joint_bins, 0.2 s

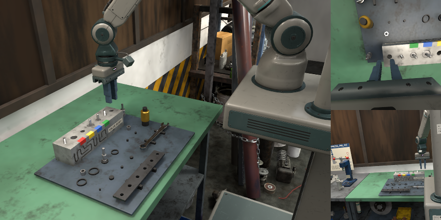R joints -22 45 4 96 -4 40 28, 554 246 116, -1 -1 -100, -1 100 -1, 20. Torso joints 591. Base. Camera -16 968 556, 40 -79 -47, -89 -45 0

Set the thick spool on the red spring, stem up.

144 126 129 139 128 118 113 47 128 128 128 128
